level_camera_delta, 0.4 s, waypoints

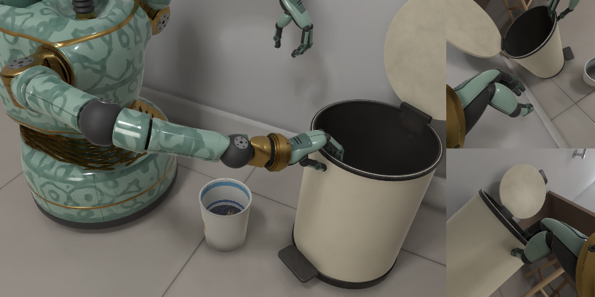R 193 511 574, 60 79 16, 75 -62 22, 4, tips 11 27 103, 16 42 102, 1 46 106. L 141 419 859, -24 96 11, -86 -27 42, 30, tips 13 -18 104, 17 -61 105, 3 -60 105. Camera 839, 0 64 77, 100 0 0

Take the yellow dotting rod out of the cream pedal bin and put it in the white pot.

R504497492500500497496t506532483i500485491m503487492 L500499500500500500501t500500500i500500500m500500500
